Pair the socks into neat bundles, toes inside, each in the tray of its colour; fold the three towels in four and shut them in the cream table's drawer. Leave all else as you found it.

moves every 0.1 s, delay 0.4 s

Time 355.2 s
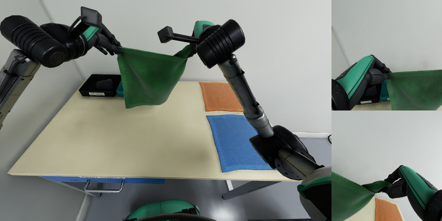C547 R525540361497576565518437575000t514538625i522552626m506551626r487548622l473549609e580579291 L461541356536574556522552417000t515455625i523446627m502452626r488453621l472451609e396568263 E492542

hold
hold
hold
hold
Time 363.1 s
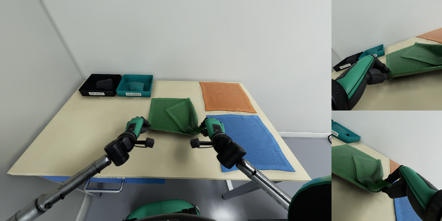C547 R546619332491590542514459590000t514538625i522552626m506551626r487548622l473549609e604589225 L480623333533586540511538408000t515454625i523446627m502451626r488453621l472451609e403592235 E492542

Rt504520491i499492496m499501498r500509501l497509501
Rt502490500i499515500m500518500r498525501l497521502
Rt502476500i500524500m502526500r499527500l499529500
Rt502471500i498523499m501524499r501519500l502523499
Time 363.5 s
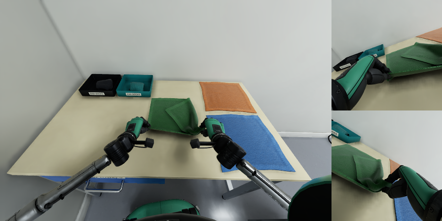C547 R546619332491590542514459590000t514538625i522552626m505551626r487548622l473549609e604588225 L480623333533586540511538408000t515454625i523446627m502451626r488453621l472451609e403592235 E492542

Rt500480500i499518499r502510499
Rt500493500i499507499m500506500r501506499l502506499
Rm500501500
Rt500502500
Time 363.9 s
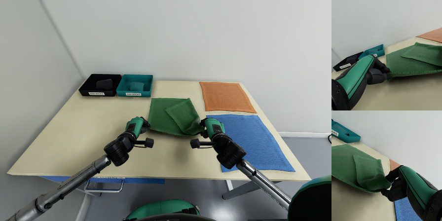C547 R546619332491590542514460590029t515526625i522569626m504570626r486572623l470573611e604588225 L480623333533586540511538408000t515454625i523446627m502451626r488453621l472451609e403592235 E492542

Rr500501500
Rt500501500
hold
hold
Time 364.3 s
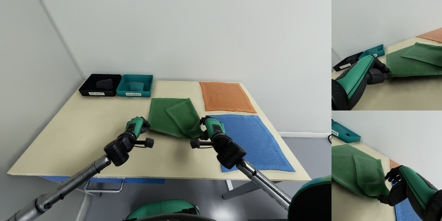C547 R546619332491590542514460590051t515514624i521580625m504579625r487580622l473582609e604588225 L480623333533586540511538408000t515454625i523446627m502451626r488453621l472451609e403592235 E492542

R501499500
hold
hold
R500499500
hold
R501498500
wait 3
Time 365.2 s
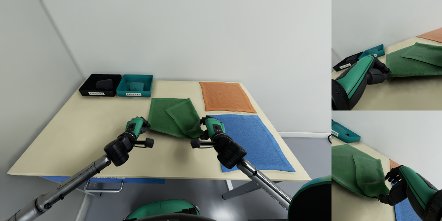C547 R546619332491590542514460590050t515514624i521580625m504579625r487580622l473582609e604588225 L480623333533586540511538408000t515454625i523446627m502451626r488453621l472451609e403592235 E492542

R500499500
hold
R501499500
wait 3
R503497500499499500500
R508494500498498500500
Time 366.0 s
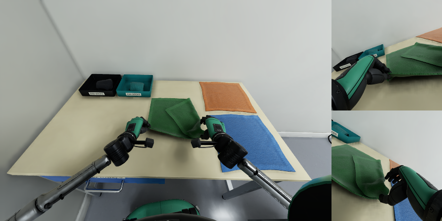C547 R546618332491590542514460590050t515514624i521580625m504579625r487580622l473582609e604588225 L480623333533586540511538408000t515454625i523446627m502451626r488453621l472451609e403592235 E492542

R513490501496498499500e519482509
R516487501495497499500e523477511
R516483501493496498500
R515482501492494498500
R513480503492492498500
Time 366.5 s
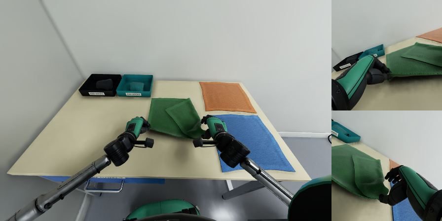C547 R548617332491591540512461591050t515514624i521580625m504579625r487580622l473582609e606586226 L480623333533586540511538408000t515454625i523446627m502451626r488453621l472451609e403592235 E492542

R511482505493490498500
R508482508493488498500
R507482510492488498500
R505483512493489498500
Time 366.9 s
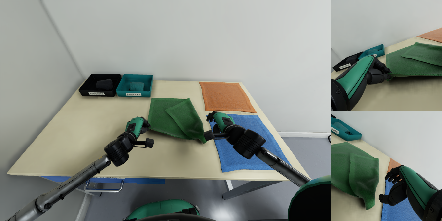C547 R554611332491594532506469595050t515514624i521580625m504579625r487580622l473582609e616576231 L480623333533586540511538408000t515454625i523446627m502451626r488453621l472451609e403592235 E492542

R503485511494490498500
R502489509495492499500
R501492507497495499500
hold
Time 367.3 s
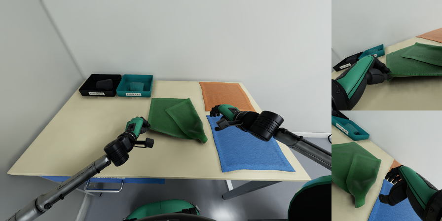C547 R557605334490597520491479597050t515514624i521580625m504579625r487580622l473582609e624562238 L480623333533586540511538408000t515454625i523446627m502451626r488453621l472451609e403592235 E492542

hold
hold
hold
R496500504499498500500t500503500i500497500m500498500r500497500l500498500e502485511
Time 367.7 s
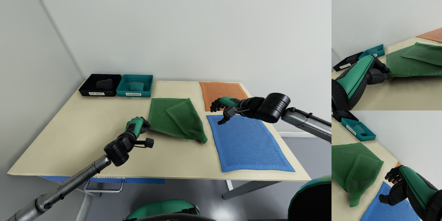C547 R558600338490599513479486597050t515514624i521580625m504579625r487580622l473582609e626553245 L480623333533586540511538408000t515454625i523446627m502451626r488453621l472451609e403592235 E492542

R493500507499496499500t500505500i500495500m500496500r500495500l500496500e503476518 L500500499500500501500
R492499511500495499500m500496500e499491517 L500500498
R489500511500494499500t500509499i500496500m500498500l500497500e494515513 L500500498500500501500
R486499511499494500500t500501500i500499500m500499500l500499500e491525514 L500499498
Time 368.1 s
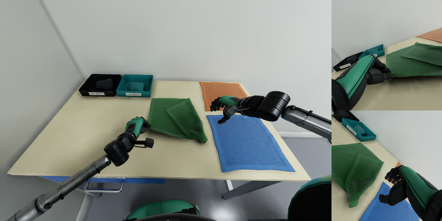C547 R558600338490599512479486597050t515514624i521580625m504579625r487580622l473582609e627552246 L480623333533586540511538408000t515454625i523446627m502451626r488453621l472451609e403592235 E492542

R482500514499492499500t500508499i500495500m500498500l500499500e487532518 L500500497500500501500
R477499520499489498500t500497500i501500500m500499500e480538524 L499500496500500502500
R471499524499486497500i500501500 L499501496501500502500
R469499524499485497500 L499500496501500502500
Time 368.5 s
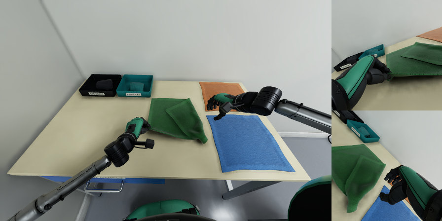C547 R554600342491599511471487595038t515522624i521574625m504575625r487575622l473578609e626550252 L480623333532586540511538408000t515454625i523446627m502451626r488453621l472451609e403592235 E492542

R469500522499486498500 L499502495500500502500
R470499521500486498500 L499500495500500502500
R470498520500486498500 L499500495500500502500
R470499519500486497500 L500500495501500502500
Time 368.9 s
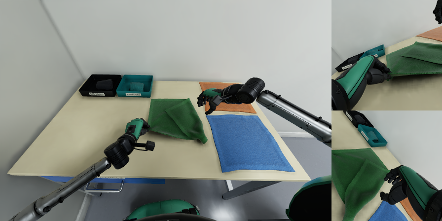C547 R545600350493599507456490589038t515521624i521574625m504574625r487575622l473578609e619564262 L480623331530586541510539409000t515454625i523446627m502451626r488453621l472451609e403592234 E492542

R469499518499487498500 L500500495
R469500517499488498500 L500500494500500502500
R470502516500489499500 L499500494500500502500
R470505515500489499500 L499501494
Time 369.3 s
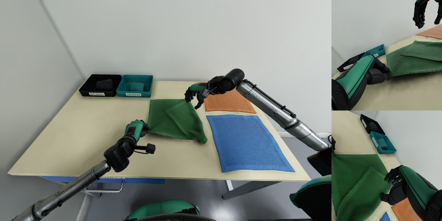C547 R533600358495600505439493579040t515519624i521575625m504574625r487575622l473578609e607572274 L479623329527587541509540409000t515454625i523446627m502451626r488453621l472451609e403592233 E492542

R469508515500489500500 L499500495501500501500
R469509515500489500500 L499500495501500502500
R469511514500490500500 L499500495
R469513513500490500500 L499500495500500502500
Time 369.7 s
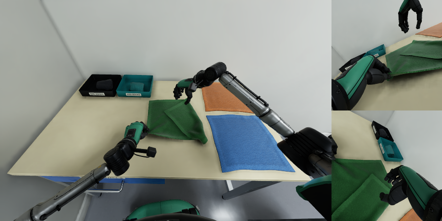C547 R520601365497600503427496568040t515519624i521575625m504574625r487575622l473578609e595574285 L479624327525587541508541409000t515454625i523446627m502451626r488453621l472451609e402592232 E492542

R468515512500489500500 L499500495500500502500
R468517511500489499500 L499500494500500502500
R470516510500490499500 L499500494501500502500
R473515509500492500500 L499500495
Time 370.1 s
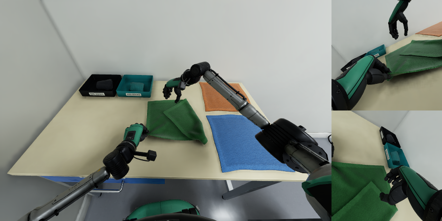C547 R508605371497600502417497556040t515519624i521575625m504574625r487575622l473578609e583574293 L479624325524587542507542409000t515454625i523446627m502451626r488453621l472451609e402592230 E492542

R478512507501493500500 L499500496
R484509504501495500500 L500500497500500501500e498499502
R490505502501497500500 L500500498
R496502501500499500500
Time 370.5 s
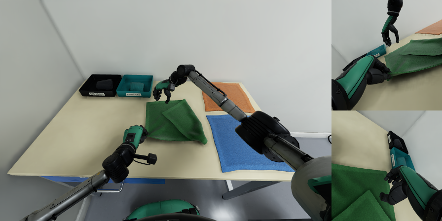C547 R495611375498600500410498543040t515519624i521575625m504574625r487575622l473578609e569573299 L478624323521588543506543410000t515454625i523446627m502451626r488453621l472451609e402592229 E492542

hold
hold
hold
hold
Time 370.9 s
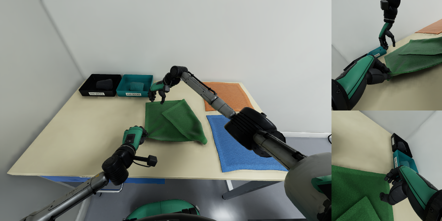C547 R489615376498600501407498537040t515519624i521575625m504574625r487575622l473578609e561571301 L478624322520588543506543410000t515454625i523446627m502451626r488453621l472451609e401591229 E492542

R497501501500499500500
R494502502500498500500
R490504503500496500500
R489506504500495500500
R488509504500494500500
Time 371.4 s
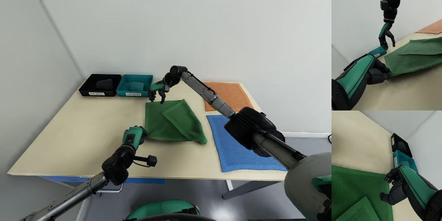C547 R489615377498600501407498537040t515519624i521575625m504574625r487575622l473578609e560571301 L478624322520588543506543410000t515454625i523446627m502451626r488453621l472451609e401591229 E492542

R488511504500493500500
R490513503500494500500
R492513502500495500500
R495514502
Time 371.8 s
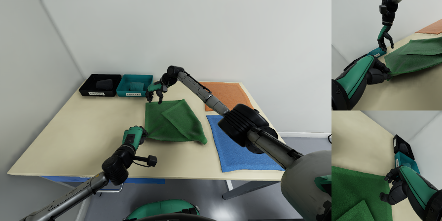C547 R486617378498600500405498532040t515519624i521575625m504574625r487575622l473578609e555569302 L478624322520588543506543410000t515454625i523446627m502451626r488453621l472451609e401591229 E492542

R497513501501499500500
R499511501
R500508500
hold
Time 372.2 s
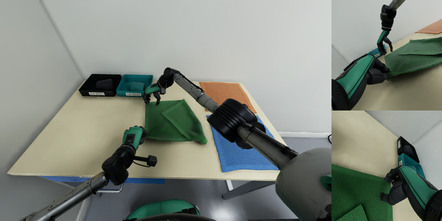C547 R482622379498600500403498524040t515519624i521575625m504574625r487575622l473578609e547566303 L478624322520588543506543410000t515454625i523446627m502451626r488453621l472451609e401591229 E492542

R500501500
hold
hold
hold
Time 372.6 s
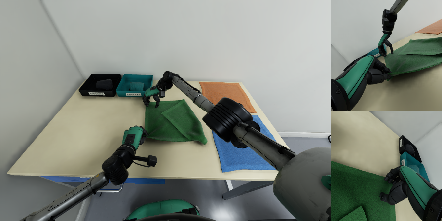C547 R481626380498600500403498524040t515519624i521575625m504574625r487575622l473578609e543565303 L478624322520588543506543410000t515454625i523446627m502451626r488453621l472451609e401591229 E492542

R500501499
R500502499
R500502500
R500502500
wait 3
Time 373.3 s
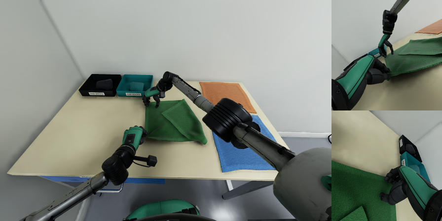C547 R481627379498600501403498524040t515519624i521575625m504574625r487575622l473578609e543565303 L478624322520588543506543410000t515454625i523446627m502451626r488453621l472451609e401591229 E492542

R500501500
hold
R500501500
Rt500500501
hold
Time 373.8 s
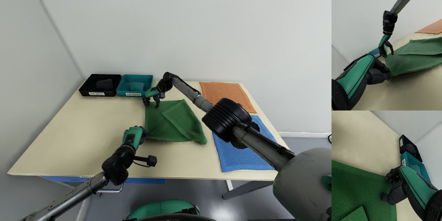C547 R481627379498600501403498524040t515519624i521575625m504574625r487575622l473578609e542565303 L478624322520588543506543410000t515454625i523446627m502451626r488453621l472451609e401591229 E492542

Rm500500501
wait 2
R500502500
R500503500t499499500
Rm500501500
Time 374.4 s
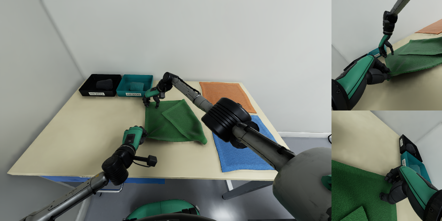C547 R481628380498600501403498524040t515520625i521575625m504574625r487575622l473578609e542565303 L478624322520588543506543410000t515454625i523446627m502451626r488453621l472451609e401591229 E492542

hold
hold
hold
Rt500505500i500495500m500495500r500495500l499496500
hold
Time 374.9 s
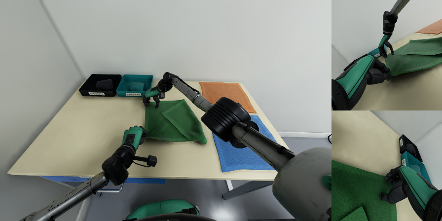C547 R481628380498600501403498524040t515519625i521574625m504574625r487575622l473578609e542564303 L478624322520588543506543410000t515454625i523446627m502451626r488453621l472451609e401591229 E492542

Rt500506500m500495500r500495500l500496500
Rt500506500i500495500m500495500r500495500l500495500
Rt500506500i500495500m500495500r500495500l500495500
Rt500506500i500495500m500495500r500495500l500495500
Rt500506499i500495500m500495500r500495500l500495500
Rt500506499i500495500m500495500r500495500l500494500
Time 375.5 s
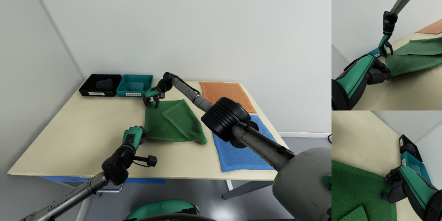C547 R481628380498600501403498524031t515523625i521570625m504569625r487570622l472573609e542564303 L478624322520588543506543410000t515454625i523446627m502451626r488453621l472451609e401591229 E492542

Rt500506500i500495500m500495500r500495500l500495500
Ri500495500m500495500r500495500l500494500
Rt500504500i500495500m500495500r500495500l500494500
Rt500506500i500495500m500495500r500495500l500494500
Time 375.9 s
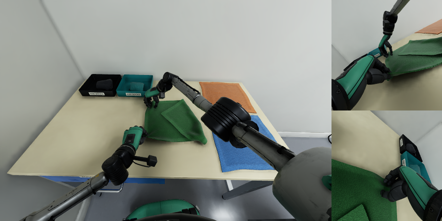C547 R481628380499600501403498524020t515529625i521564625m504563625r487564622l472567609e542564303 L478624322520588543506543410000t515454625i523446627m502451626r488453621l472451609e401591229 E492542

Rt500507499i500494500m500495500r500495500l500494500
Rt500507500i500494500m500495500r500495500l500494500
Rt500507499i500493499m500495499r500494500l500494500
Rt500503499i500492498m500494499r500494500l500494500
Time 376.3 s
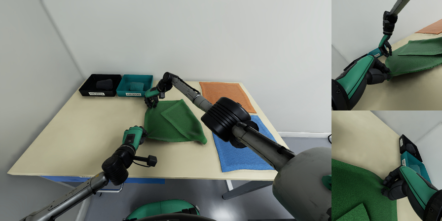C547 R481628380498600501403498524010t515533625i521558626m504557625r487557622l472559609e542564303 L478624322520588543506543410000t515454625i523446627m502451626r488453621l472451609e401591229 E492542

Rm500494500r500495500
Ri500497499m500494500
Rt501520494i499491497m500497498
Rt504536486i498484493m501494495
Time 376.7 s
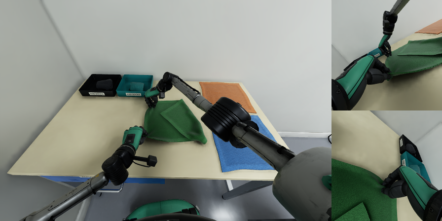C547 R481627380498600501403498524004t515535626i521554626m504553626r487551622l472552610e542564303 L478624322520588543506543410000t515454625i523446627m502451626r488453621l472451609e401591229 E492542

Rt506548475i497476488m501490493
Rm501489493
R501503500m501488493
R501503499t507546474i498474487m503487493
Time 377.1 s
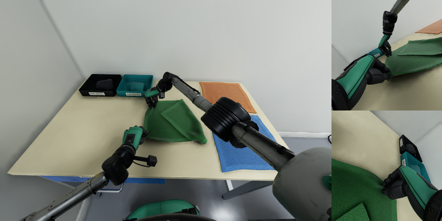C547 R481627380498600501403498524002t515534626i521552626m504550626r487547622l472549610e542564303 L478624322520588543506543410000t515454625i523446627m502451626r488453621l472451609e401591229 E492542

R502503499
R502503499i497474487
R502503499
R503503499
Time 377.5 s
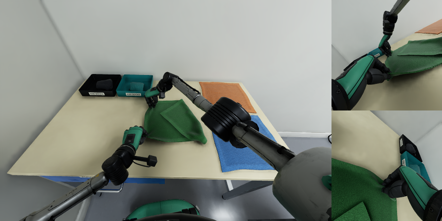C547 R481628380498600501403498524000t515537625i522552626m501551625r487547622l472549610e542564303 L478624322520588543506543410000t515454625i523446627m502451626r488453621l472451609e401591229 E492542

hold
R503503499
R503503499
R504503499
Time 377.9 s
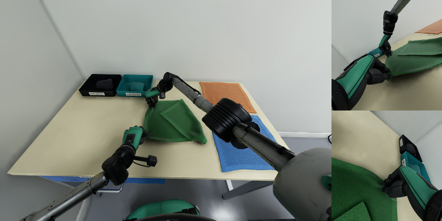C547 R481628380498600501403498524000t515537625i521553626m502551625r487547622l472549610e543565303 L478624322520588543506543410000t515454625i523446627m502451626r488453621l472451609e401591229 E492542

hold
R503503499
R503503499
R503503499
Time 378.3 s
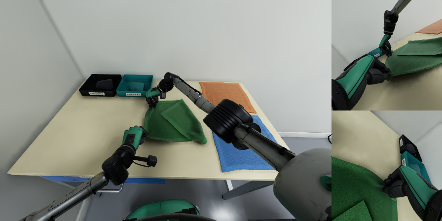C547 R482627379498600501403498524000t515537625i521553626m502551625r487547622l472549610e544566303 L478624322520588543506543410000t515454625i523446627m502451626r488453621l472451609e401591229 E492542

R503503499
hold
hold
hold
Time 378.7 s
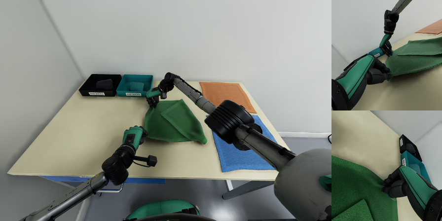C547 R483627379498600501403498524000t515537625i521553626m502551625r487548622l472549610e545567303 L478624322520588543506543410000t515454625i523446627m502451626r488453621l472451609e401591229 E492542

R502500500 L501498500500500501500
R502496499 L502496500500499502500
R503491500 L504492500501499504500
R503485500 L506489500502500505500
R504480500500500501500 L507486501502501505500
R506478499501501503500 L508484501502501505500
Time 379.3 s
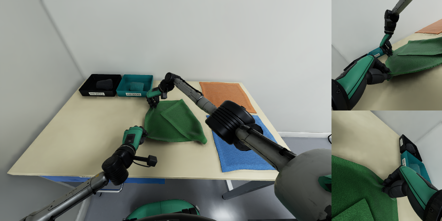C547 R483627379498600501403498524000t515537625i521553626m502551625r487548622l472549610e546567303 L478624322520588543506543410000t515454625i523446627m502451626r488453621l472451609e401591229 E492542

R507477500501502504500 L510482501503502504500
R509478500501502504500 L511481501503502504500
R508480500500501504500e517499500 L511482501502502503500
R508483500500501503500 L510483501502502503500
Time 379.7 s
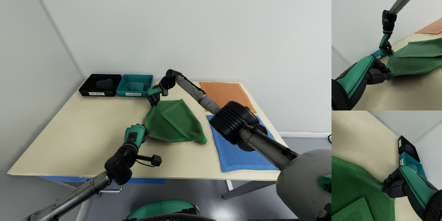C547 R485622379498600501403498524000t515537625i521553626m502551625r487548622l472549610e549568303 L480620322515588545503545411000t515454625i523446627m502451626r488453621l472451609e403592231 E492542

R507487501501501502500 L508487501
R505491500501501502500 L505491501502501501500
R503496500 L503495501
hold
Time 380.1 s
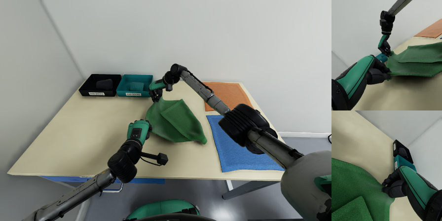C547 R487614379493600502404492526000t515537625i521553626m502551625r487548622l472549610e557569302 L484613323511587548498548412000t515454625i523446627m502451626r488453621l472451609e406594234 E492542

hold
hold
hold
R500499500
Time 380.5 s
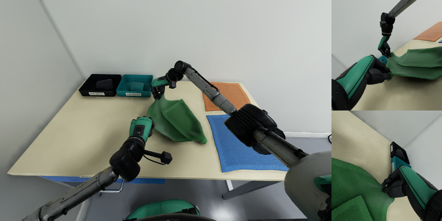C547 R490610379490599503404489527000t515537625i521553626m502551625r487548622l472549610e560569302 L486609323511586549496550414000t514454625i523446627m502451626r488453621l472451609e407595236 E492542

R501498500 L501498500
R503494501500500501500 L503494500501501501500
R506488501500501502500 L506489499e502499508
R510481502501502504500 L509483499502502502500
R514476503502503505500 L513477499503503502500
R516471504502503506500 L515472499505503502500
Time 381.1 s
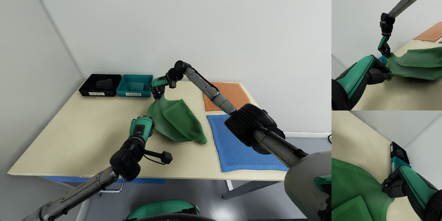C547 R490609379490599503404490527000t515537625i521553626m502551625r487548622l472549610e560569302 L486609323511586549496550414000t514454625i523446627m502451626r488453621l472451609e407595236 E492542

R517468504502503506500 L516470499505503502500
R517467504502503506500 L516468500505503502500
R517467503502502506500 L517468500505504502500e513500520
R517467503502502507500 L517468500505504501500e512498520
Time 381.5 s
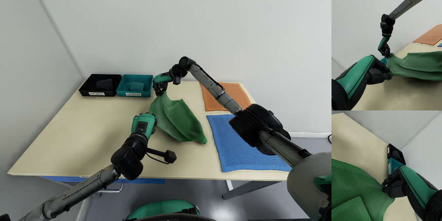C547 R493603380486599505406485529000t515537625i521553626m502551625r487548622l472549610e565569302 L490602323510585552493552415000t514454625i523446627m502451626r488453621l472451609e409595240 E492542

R518467503502502507500 L516468500506504500500
R518466503502501508500 L516467500506504499500
R518466502502501507500 L516467500506504499500
R517466502503501507500 L516466501506504498500
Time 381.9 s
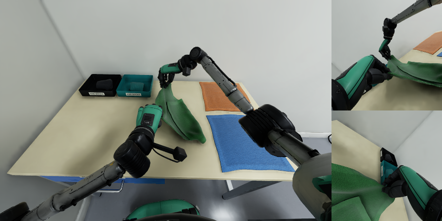C547 R500590382478597509408476532000t515537625i521553626m502552626r487548622l472549610e571568301 L496590324510582557487558419000t514454625i523446627m502451626r488453621l472451609e414596246 E492542

R517467502503501507500 L516466501507504498500
R517467502503501508500 L515466501507504498500e514494520
R516466502503501508500 L515466501506503499500e514492521
R515467502503501507500 L514466501506503499500e514492520
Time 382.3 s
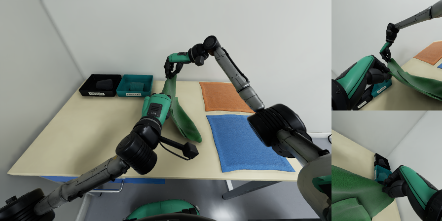C547 R506576383468594512412466533000t515537625i521553626m502552626r487548622l472549610e576567300 L503577324514577562484564425000t514454625i523446627m502451626r488453621l472451609e420595253 E492542

R514466502502501507500 L513465501506504498500e514491518
R514466502502501507500 L512466501506504498500e513492517
R513465502502500506500 L511465501506503498500e515490518
R512465502502500505500 L511465501506502498500e515489517
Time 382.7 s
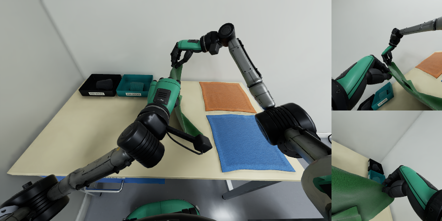C547 R513563384459590516417456532000t515538625i521553626m502552626r487548622l472549610e580565300 L509563325519571568481571432000t514454625i523446627m502451626r488453621l472451609e426593261 E492542

R512465502502500505500 L510465501506503498500e515488517
R511464502503500506500 L510465501506503498500e514488516
R510465502503500506500 L509465501506503498500e511484519
R510463502502500506500 L509464501506503497500e504475523
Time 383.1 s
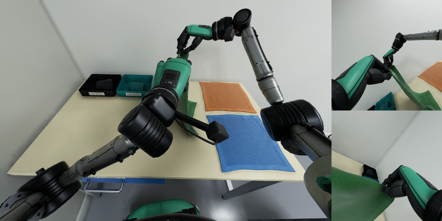C547 R518549385451585520421447532000t514538625i521553627m502552626r487548622l472549610e582562301 L514549326523565573480576438000t514454625i523446627m502451626r488453621l472451609e432590268 E492542

R509465501502500505500 L508465501506502497500e500472523
R508468501502500505500 L507468500506502498500e498471521
R506473501502500504500 L506473500505502499500e497474517
R504480501501501503500 L504480500503502499500e496479513
